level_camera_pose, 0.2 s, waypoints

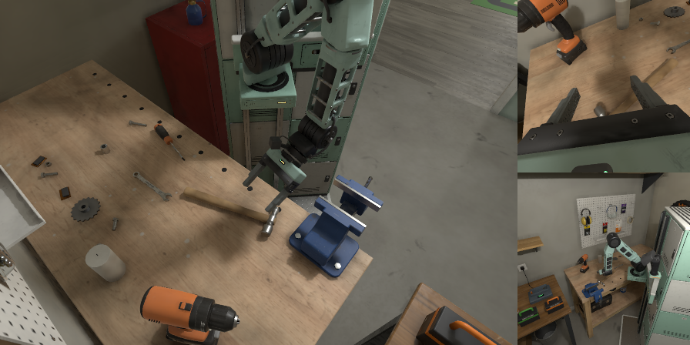R -6 667 436, -66 56 -49, -60 -1 80, 88. Camera 826, -1 79 61, 100 1 0
R499667359434556451440499580088

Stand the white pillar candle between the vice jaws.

R464668349430558458448500585088
